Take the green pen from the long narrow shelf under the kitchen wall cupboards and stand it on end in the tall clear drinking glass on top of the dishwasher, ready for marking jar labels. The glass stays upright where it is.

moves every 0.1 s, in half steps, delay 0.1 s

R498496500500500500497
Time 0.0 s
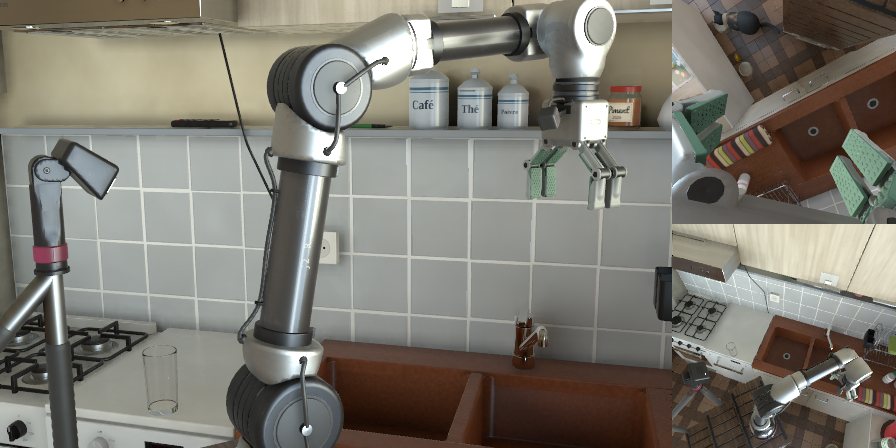C510 R583545530500600500453500588112

R493494509498496498500
R488492525492490495494
R480488544487482493500
R474482562483474492496
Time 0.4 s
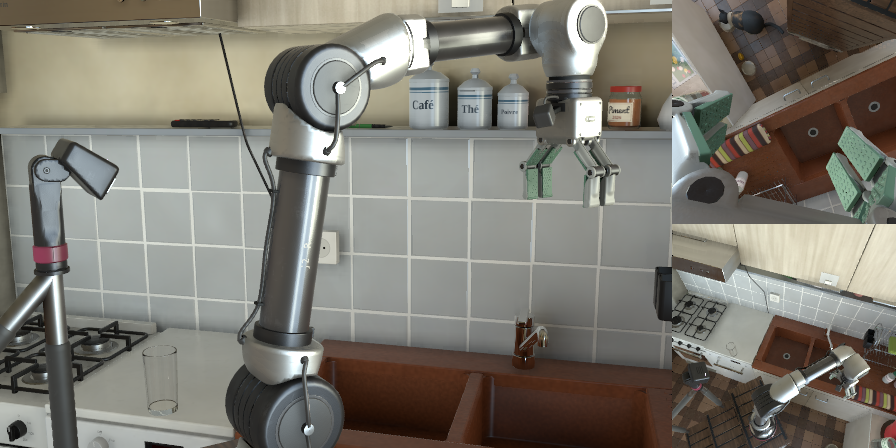C510 R581544534503600496449504586106

R471480572481468490500
R471480576481466488497
R469480575481468488500
R469480573481468490497
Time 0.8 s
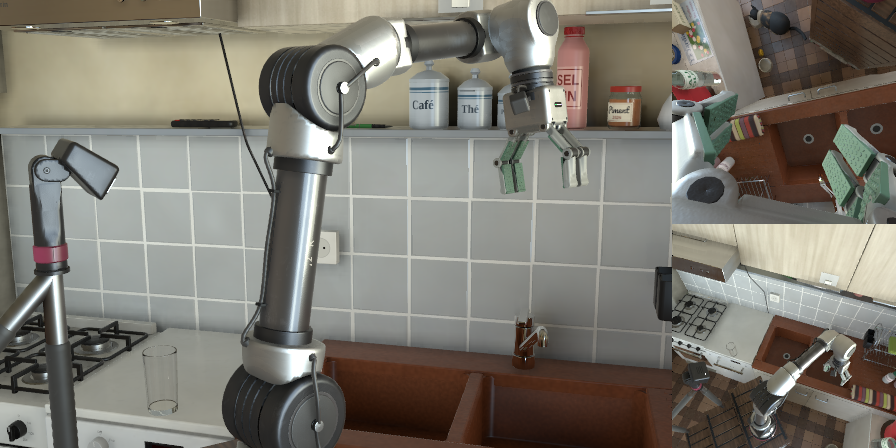C510 R576540548512598484432520571099

R469482573481468490500
R469482573481468490497
R469480575479468488500
R469480575479468488497
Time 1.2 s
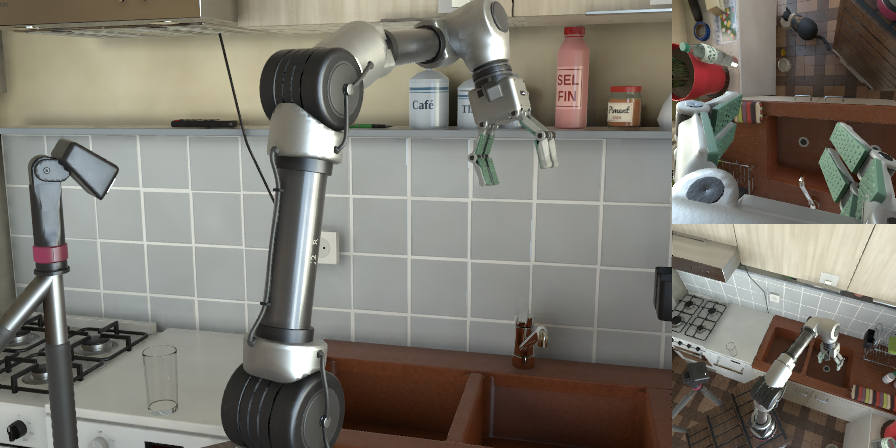C510 R570537564525593474421535550092

R467482575481468488500
R467482575481468488497
R467480575481468488500
R467482575481468488497
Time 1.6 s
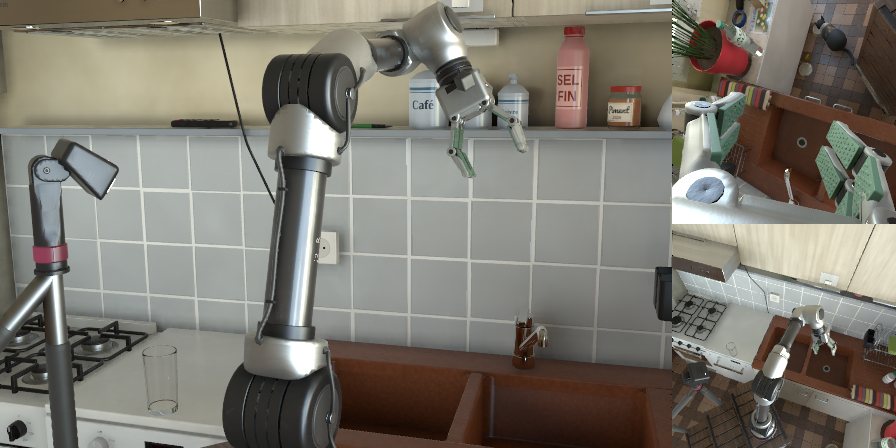C510 R563533580540586468416548524086

R467482575481468486500
R465482575481468486497
R465480575481470486500
R467480573481470486496
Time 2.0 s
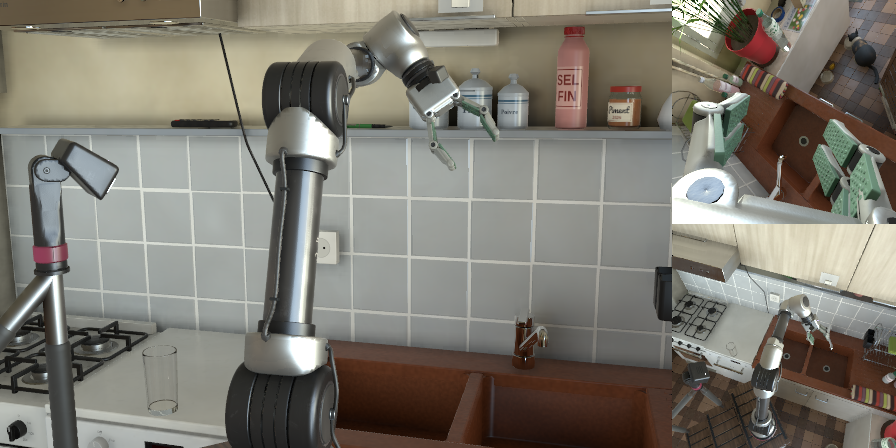C510 R556529596555577467418558497080

R467482573479468486500
R467482573479468486500
R465482573481468486497
R465484575481468486494
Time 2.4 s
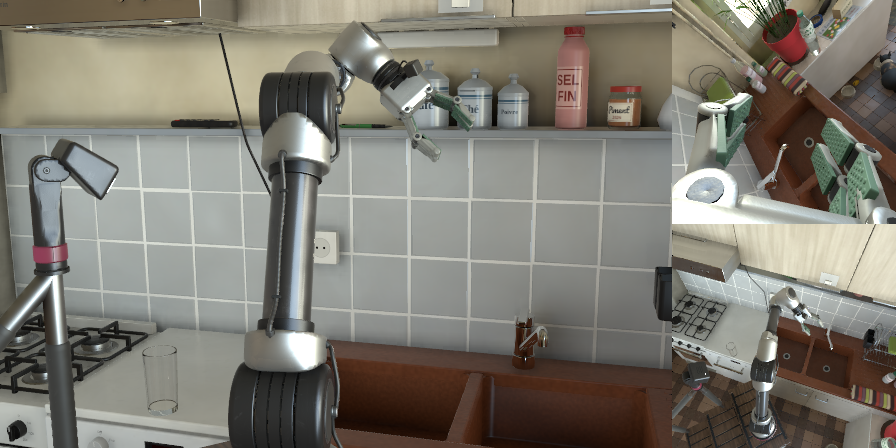C510 R549526612569566470428563471073

R465484575479468484500
R465484575479470484497
R465482573481470486500
R465482573481468486500
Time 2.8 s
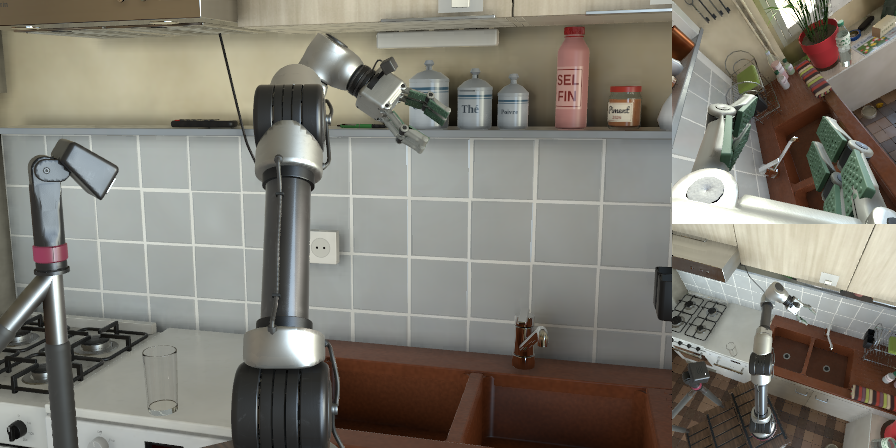C510 R542523629581554478444564447066

R465484575479468484500
R465484575479468484500
R463484575479468484500
R463482573481468484500
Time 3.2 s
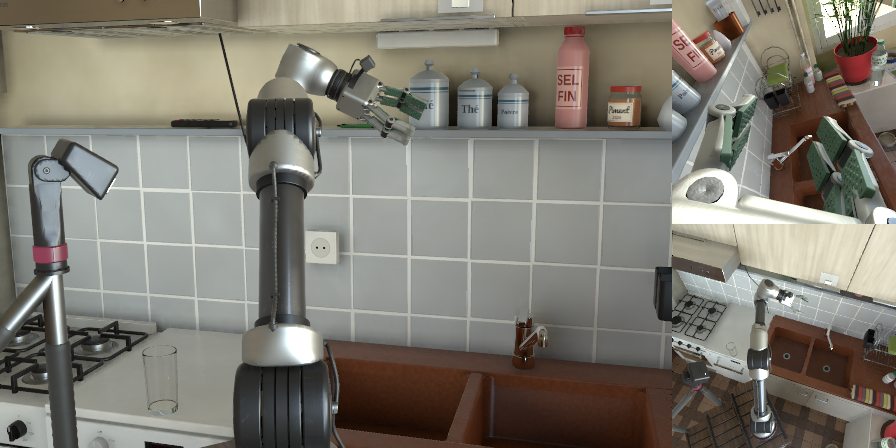C510 R534520645590542490464559427066

R463484575481468484500
R463484575481470484500
R461484575479470484500
R463484573480468482500
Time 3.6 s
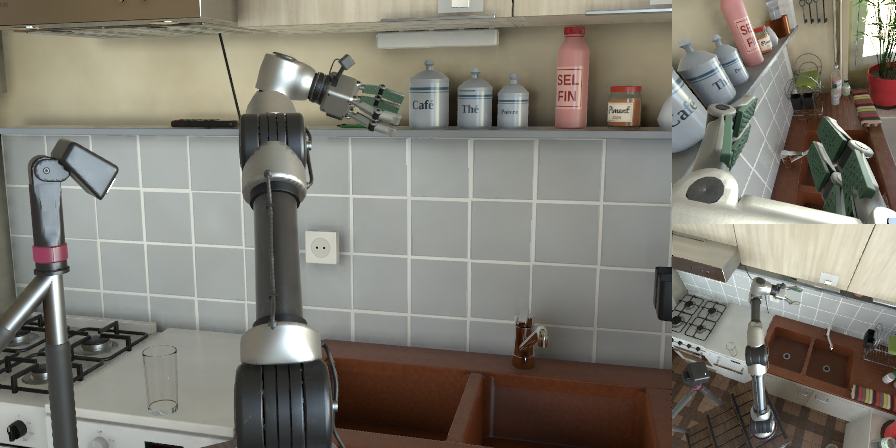C510 R526517661595532505488550414066

R461484573482468482500
R463486571481468484500
R463488573481468484500
R461488571482468482500
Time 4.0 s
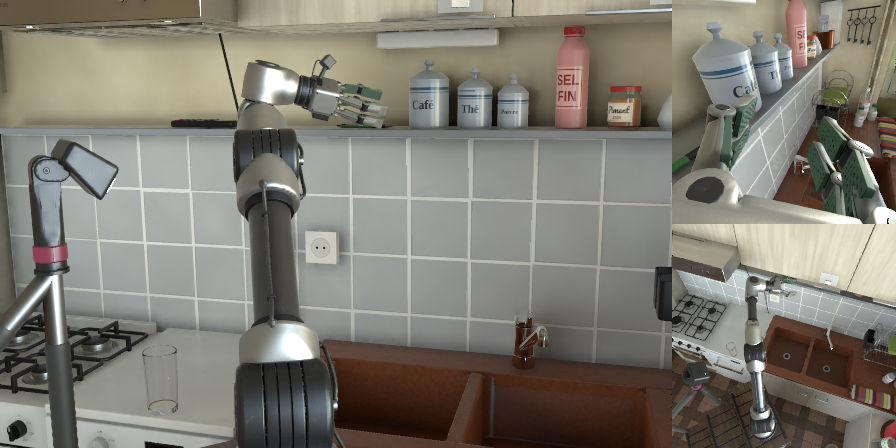C510 R518515677595523522513537408066

R461490571482468482500
R461492571482468482500
R463494569482468482500
R461498569480468482500
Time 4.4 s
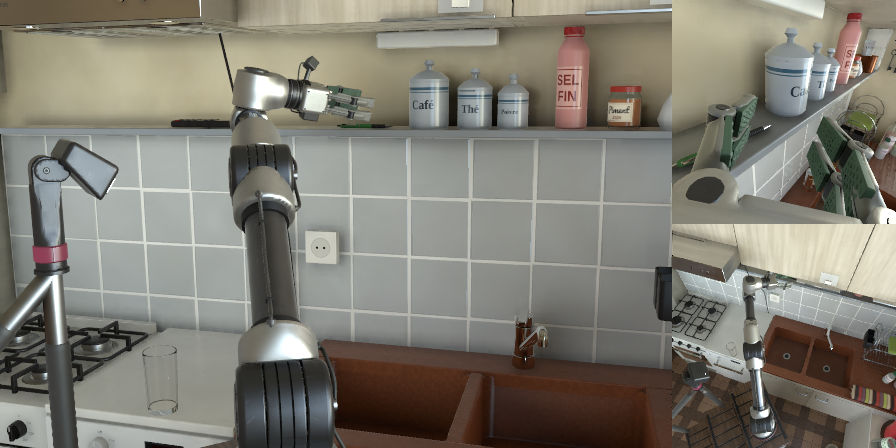C510 R510514692590515540537521409066

R466498561482470482500
R469500553485474485500
R476500540489480489500
R481500528493484491500
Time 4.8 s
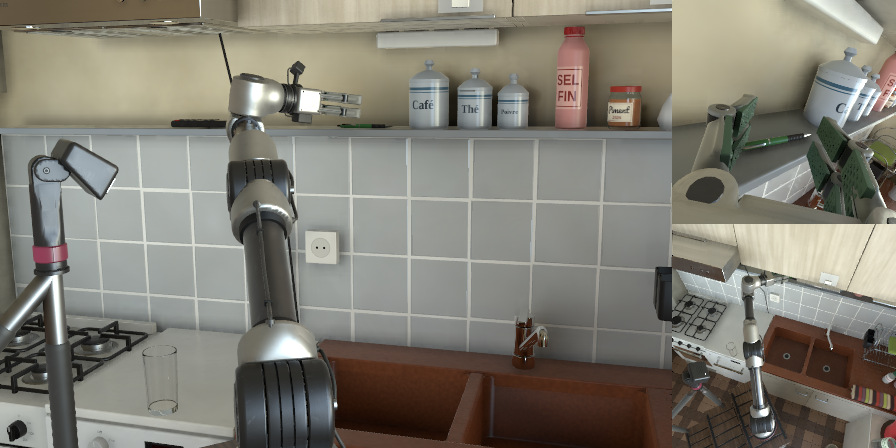C510 R503514704583511555555504416066

R491498515497490494500
R498494504
hold
hold
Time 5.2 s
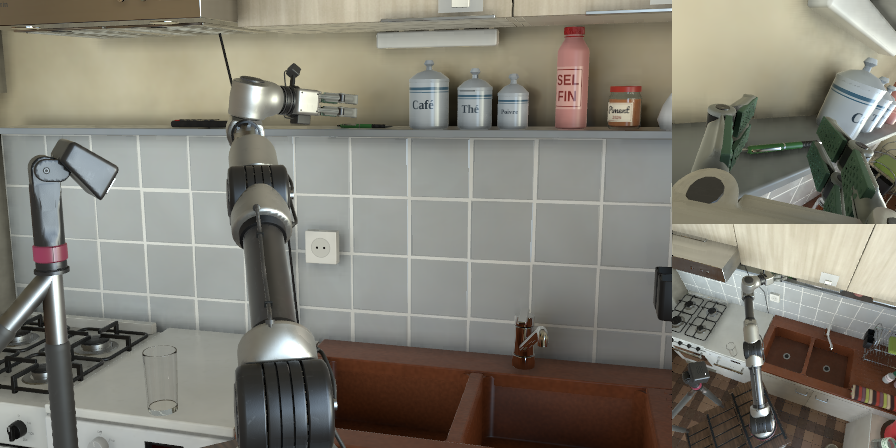C510 R501515708580510559559500420066

R499496494
hold
R500496496500500500522
R502500498
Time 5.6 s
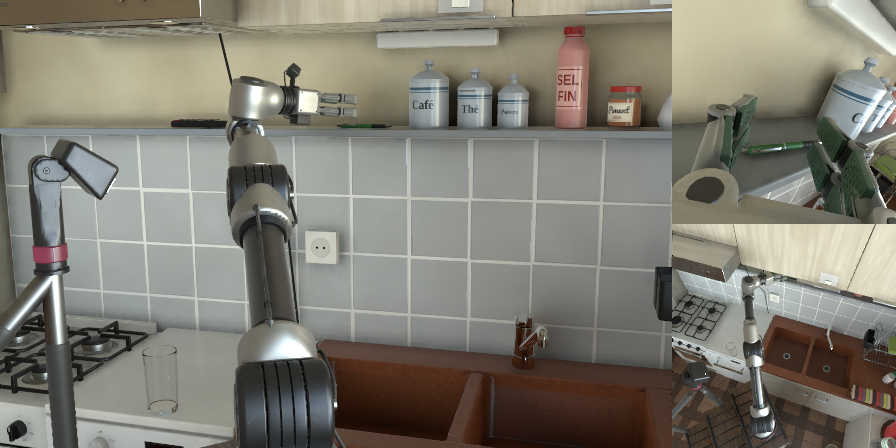C510 R501515708580510559559500420066

R506502501500498502500
R506500501
R506500503500498500500
R506504505
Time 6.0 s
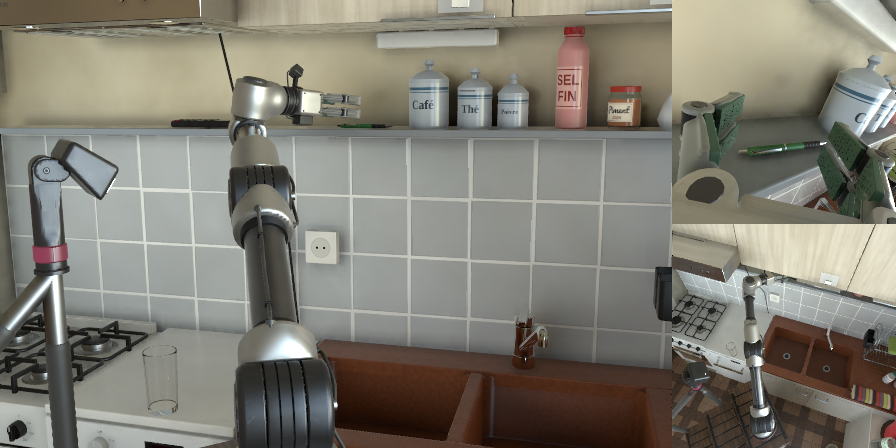C510 R502515709579511560560500420088

R506502503500498500500
R506500501500496500500
R506500501
R508500501500498500500
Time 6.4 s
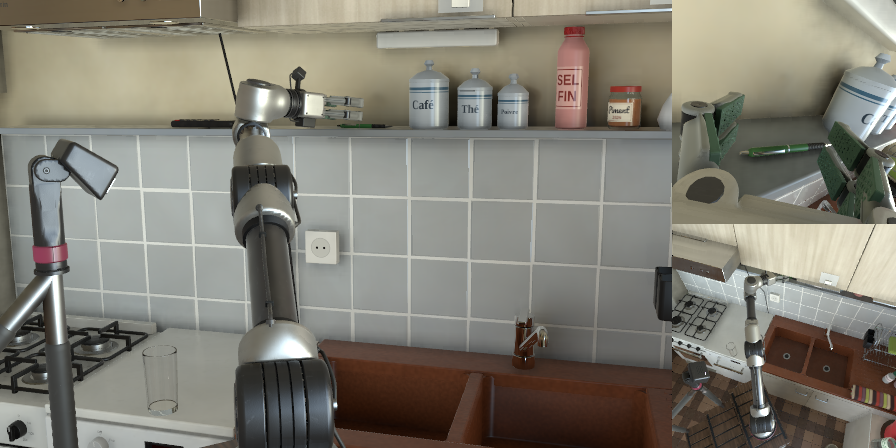C510 R503517710578511561562500421088

R506504503
R506502501502498500500
R504502500
R504502500
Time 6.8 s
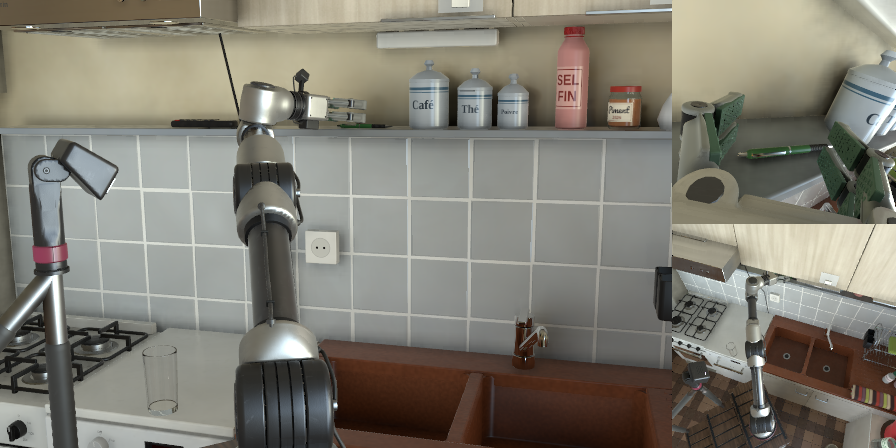C510 R505518711578511562563500422088

R504504502
R506504503
R504504500
R504504500
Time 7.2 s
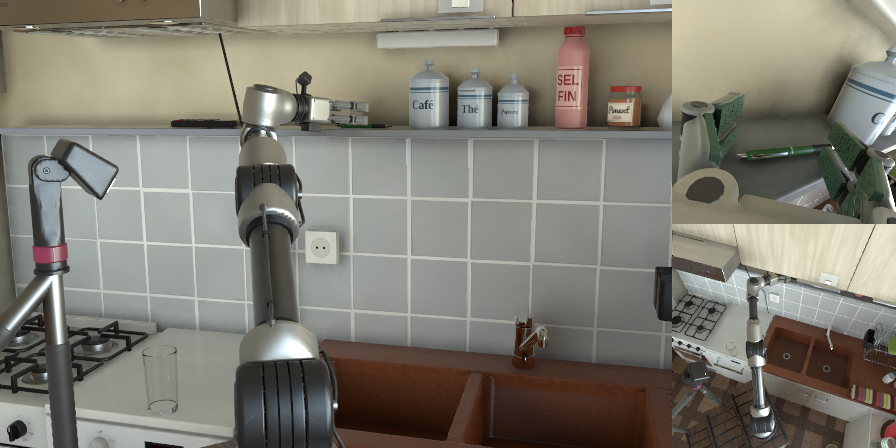C510 R506519713577511562563500422088

R504502500
R506504501
R504504500
R506504501
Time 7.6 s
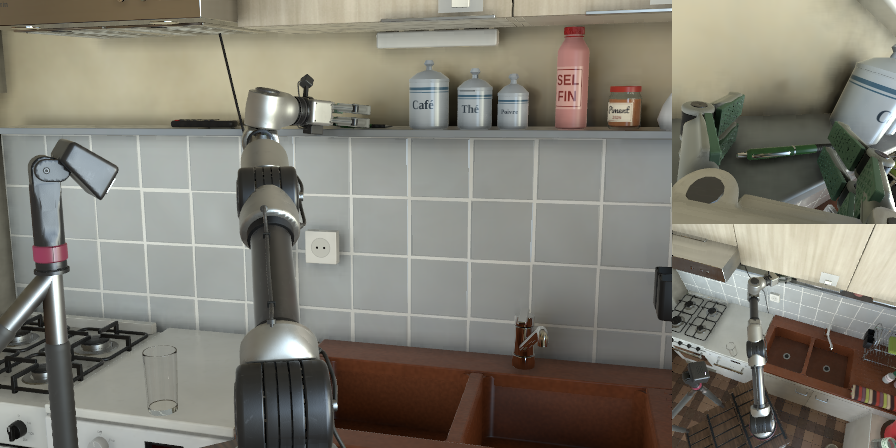C510 R507521714577511562563500422088

R504504500
R498496496
hold
hold
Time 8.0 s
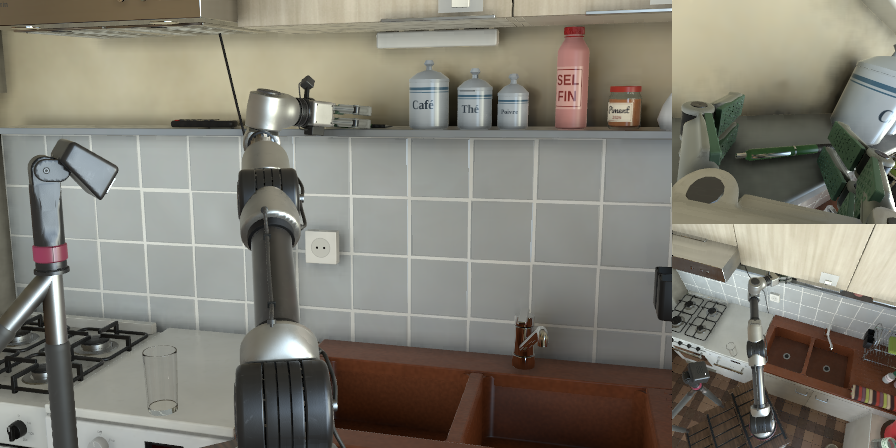C510 R508521714577511562563500422088

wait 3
R500496496500500500460
R501496494500500500460
R499496494500500500460
hold
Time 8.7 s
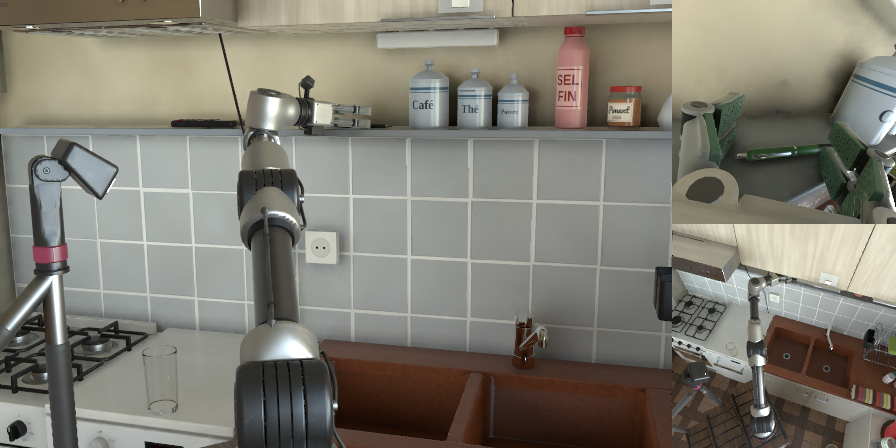C510 R508521714577511562563500422088

R498496496500500500460
R500498498500500500460
R500498496500500500460
R500498496500500500460
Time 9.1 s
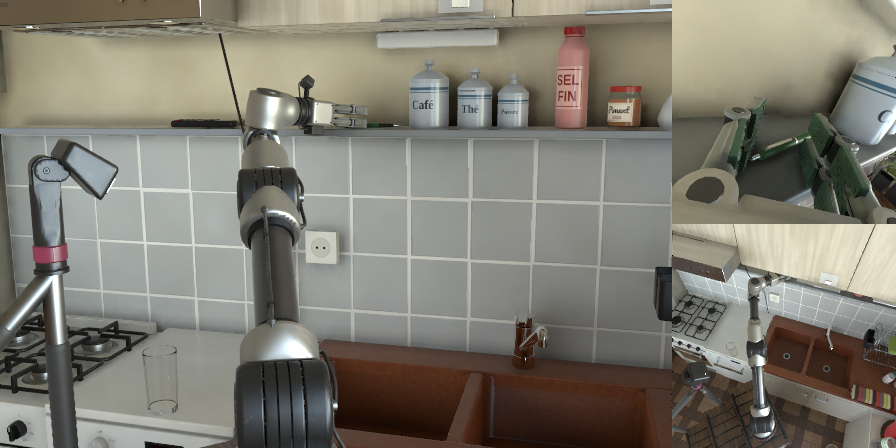C510 R508521714577511562563500422048

R498498496500500500460
R498498496500500500490
R498498498500500500493
R500498500500498500493
